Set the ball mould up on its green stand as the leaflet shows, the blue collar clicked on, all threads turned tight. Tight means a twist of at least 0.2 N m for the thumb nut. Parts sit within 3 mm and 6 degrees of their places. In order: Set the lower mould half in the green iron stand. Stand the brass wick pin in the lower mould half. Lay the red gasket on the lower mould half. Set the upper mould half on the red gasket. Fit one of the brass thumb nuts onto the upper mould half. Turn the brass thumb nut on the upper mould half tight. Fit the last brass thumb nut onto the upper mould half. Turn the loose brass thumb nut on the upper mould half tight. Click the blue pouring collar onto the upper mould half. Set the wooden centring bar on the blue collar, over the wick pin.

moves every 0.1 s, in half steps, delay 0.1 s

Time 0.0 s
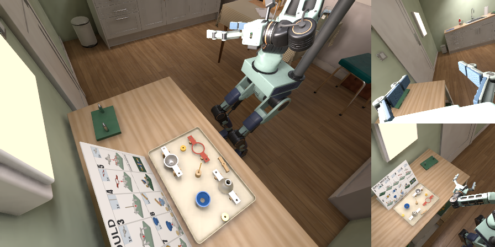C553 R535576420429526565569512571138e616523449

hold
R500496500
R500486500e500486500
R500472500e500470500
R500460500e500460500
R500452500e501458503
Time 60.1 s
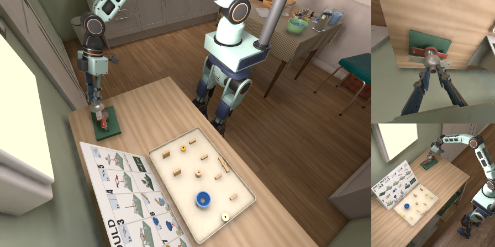C553 R408630379476591465582500443023e487527451

hold
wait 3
R500510500
R501522498501500498500
R500532497
R498534499
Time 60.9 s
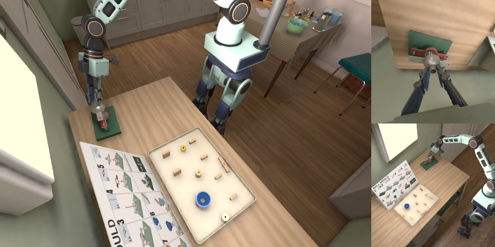C553 R408633379476591466582500443023e487529450

R500528500
R500520500
R502516501
R500516500
R500516500
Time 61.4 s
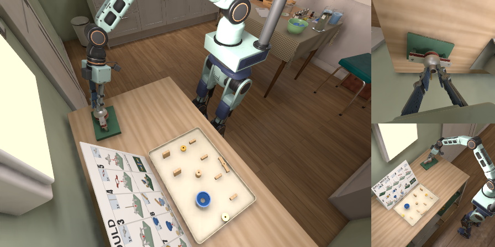C553 R408640379476591466582500443023e485532449

R500516500
R502510501
hold
hold
R500502500
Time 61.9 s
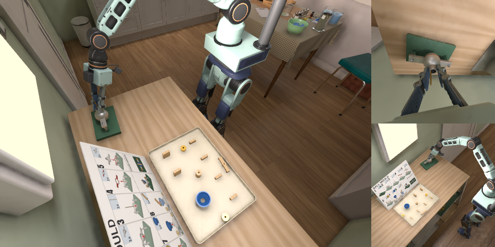C553 R408643379476591466582500443023e484534449

hold
hold
R500502500500500500513
hold
hold
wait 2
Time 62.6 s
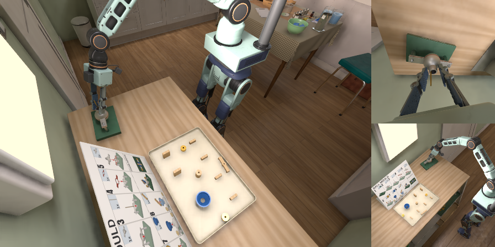C553 R408643379476591466582500443036e484534449

hold
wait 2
R503486505
R508468512
R515444520
R518434523
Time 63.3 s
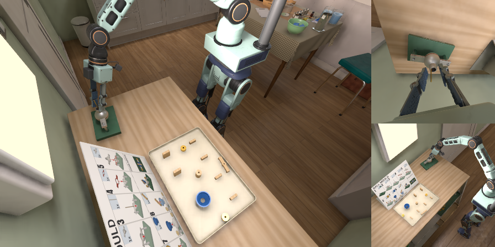C553 R410639381476591466582500443036e485531450

R520440519
R526458506
R545476478500496500500
R567488454500492500500
R583500439500488500500
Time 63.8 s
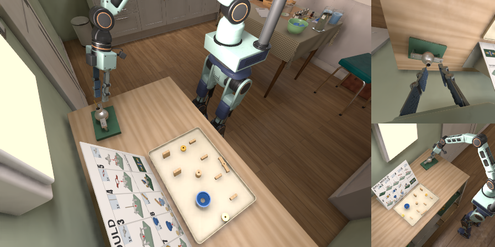C553 R418627381476591465583500444036e492520454

R586506434500482500500
R586512431500476500500
R585512430497474500500
R585514430497474500500
R582516430497474500500
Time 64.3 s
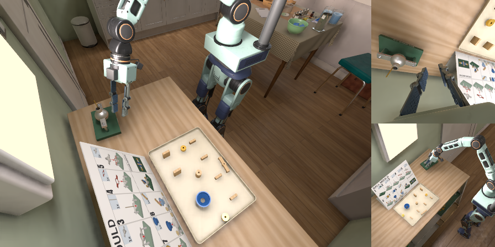C553 R441629363483590460592500461036e498516447

R583518429498474499500
R582518430498474499500
R582518430497474500500
R583518429497474500500
R583518429497474500500
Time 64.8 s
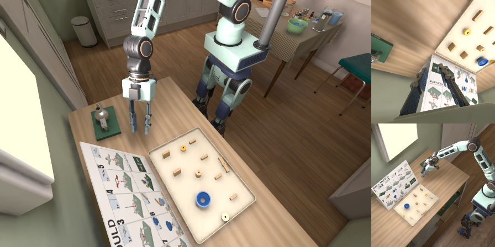C553 R464634343493589456599500484036e499519439

R582518430497474500500
R582518430497474500500
R582520430497474500500
R583522429497474497500
R581520427497474497500
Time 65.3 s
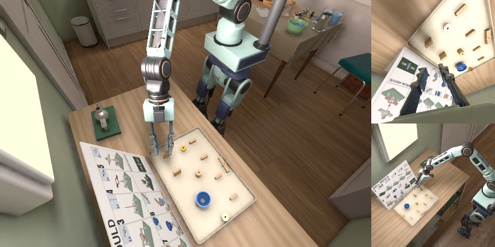C553 R486639324504589454600500509036e501526427

R579520430497474500500
R582522430497474500500
R582522430497474500500
R580522429496474499500
R580522429496474499500
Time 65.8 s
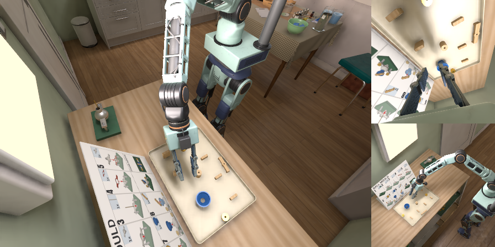C553 R508645304516588455594500533036e504539413

R579524430498474499500
R579524430498478499500
R578526432497482500500
R570524438497488500500
R555522450497494500500
